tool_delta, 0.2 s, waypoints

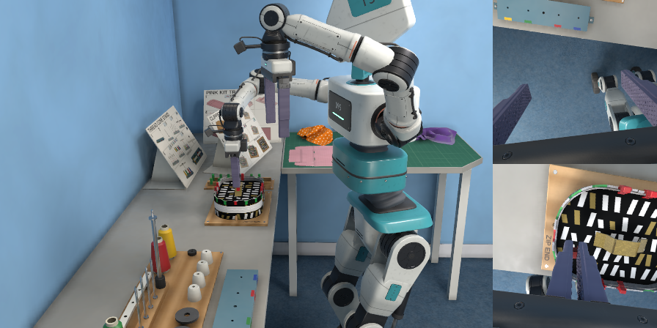R -62 651 1628, 1 100 1, 10 -1 99, 7. L 62 327 1196, 0 100 0, -18 0 98, 128. Base. Camera 790, -1 34 94, 100 4 0

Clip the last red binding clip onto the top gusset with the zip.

R507472507501501500493 L500500500500500500500 B500500500
